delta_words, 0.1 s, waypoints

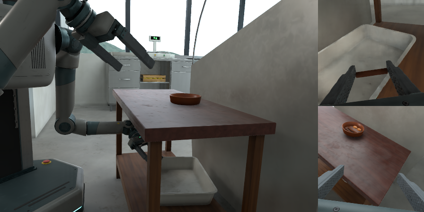R -75 3 681, 60 57 56, 73 -9 -68, 128. L -3 501 1186, 65 51 -56, -66 1 -75, 73. Camera 625, 1 17 98, 100 -3 0

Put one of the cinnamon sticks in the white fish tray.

R right 1 up 1 tipaway 0 L right 37 down 16 tipaway 0 close 4
